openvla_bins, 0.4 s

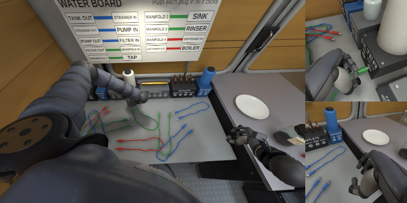R 373 160 499, -35 21 91, 72 -57 40, 14, tips 17 26 107, 17 67 107, 6 44 74, -10 40 66, -22 39 60. L -146 -9 819, 10 9 99, 99 -12 -9, 0, tips 17 -40 106, 19 -51 107, 7 -43 74, -10 -40 66, -21 -39 59. Base. Head 25 54. Camera 702, 0 -58 -81

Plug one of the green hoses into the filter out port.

128 128 128 128 128 128 37 128 128 128 128 128 128 128 128 128 128 128 128 128 128 128 128 117 134 128 128 128 0 130 115 118 131 139 118 128 128 124 128 128 125 128 127 125 128 128 128 128 128
